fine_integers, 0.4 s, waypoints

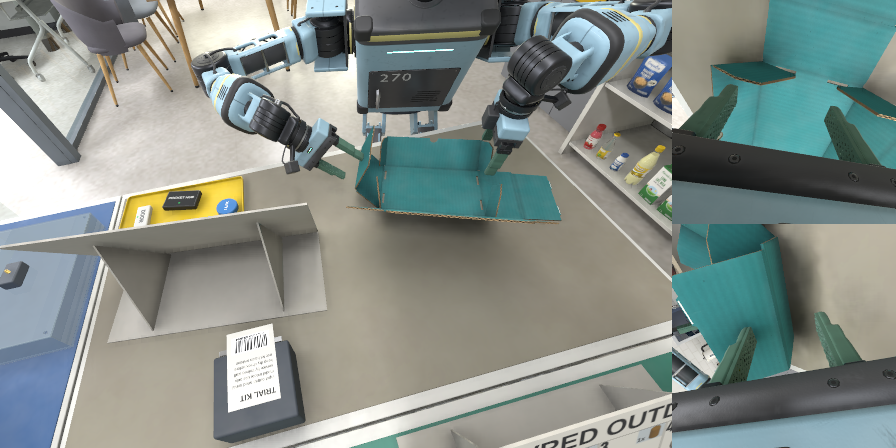R 480 -184 70, 1 79 -61, -1 -61 -79, 63. L 484 130 104, -15 -5 -99, 98 -13 -14, 93. Base. Camera 1064 -154 587, -61 -8 -78, -5 100 -7
47986,-18415,7040,-22263,175,-76,6325,48365,12985,10352,-23043,-20301,2177,9302,0,0,0

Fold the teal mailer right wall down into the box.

48010,-18388,7000,-22280,197,-67,6323,48383,13612,10871,-23706,-21160,772,10802,4,2,1
